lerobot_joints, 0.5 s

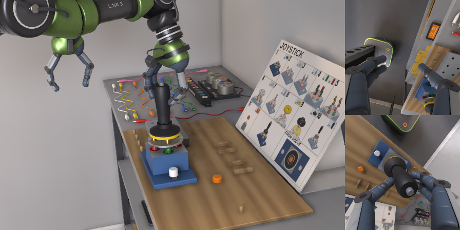R joints -34 42 48 -23 -86 -97, 603 129 214, -18 23 -96, -64 71 29, 32, tips 0 -25 145, 12 25 146, -12 24 146. L joints 29 -14 121 12 -73 161, 384 370 201, -7 -2 -100, 98 17 -7, 68, tips 0 43 145, 12 -42 146, -12 -42 147. Torso joints 836. Base. Camera 388 -939 601, 20 91 -37, 97 -24 -6
{"right_j1.pos": -34.1, "right_j2.pos": 41.9, "right_j3.pos": 48.4, "right_j4.pos": -23.1, "right_j5.pos": -86.0, "right_j6.pos": -96.8, "right_grip.pos": 26, "right_thumb_x.pos": 0.0, "right_thumb_y.pos": -24.8, "right_thumb_z.pos": 145.1, "right_index_x.pos": 11.5, "right_index_y.pos": 24.8, "right_index_z.pos": 146.4, "right_middle_x.pos": -11.5, "right_middle_y.pos": 24.5, "right_middle_z.pos": 146.5, "left_j1.pos": 29.3, "left_j2.pos": -14.1, "left_j3.pos": 121.2, "left_j4.pos": 12.0, "left_j5.pos": -72.9, "left_j6.pos": 160.6, "left_grip.pos": 54, "left_thumb_x.pos": 0.0, "left_thumb_y.pos": 43.1, "left_thumb_z.pos": 145.1, "left_index_x.pos": 11.5, "left_index_y.pos": -42.0, "left_index_z.pos": 146.5, "left_middle_x.pos": -11.5, "left_middle_y.pos": -41.6, "left_middle_z.pos": 146.5, "t1.pos": 836.1, "forward.pos": 0.0, "left.pos": 0.0, "turn_left.pos": 0.0}

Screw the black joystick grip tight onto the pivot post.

{"right_j1.pos": -34.2, "right_j2.pos": 42.8, "right_j3.pos": 46.7, "right_j4.pos": -11.8, "right_j5.pos": -108.7, "right_j6.pos": -31.3, "right_grip.pos": 14, "right_thumb_x.pos": 0.0, "right_thumb_y.pos": -12.5, "right_thumb_z.pos": 141.1, "right_index_x.pos": 11.5, "right_index_y.pos": 14.3, "right_index_z.pos": 143.8, "right_middle_x.pos": -11.5, "right_middle_y.pos": 14.0, "right_middle_z.pos": 143.7, "left_j1.pos": 29.4, "left_j2.pos": -14.0, "left_j3.pos": 121.1, "left_j4.pos": 12.0, "left_j5.pos": -72.9, "left_j6.pos": 160.6, "left_grip.pos": 54, "left_thumb_x.pos": 0.0, "left_thumb_y.pos": 43.6, "left_thumb_z.pos": 145.1, "left_index_x.pos": 11.5, "left_index_y.pos": -42.3, "left_index_z.pos": 146.5, "left_middle_x.pos": -11.5, "left_middle_y.pos": -42.4, "left_middle_z.pos": 146.5, "t1.pos": 836.0, "forward.pos": -0.1, "left.pos": 0.0, "turn_left.pos": 0.0}
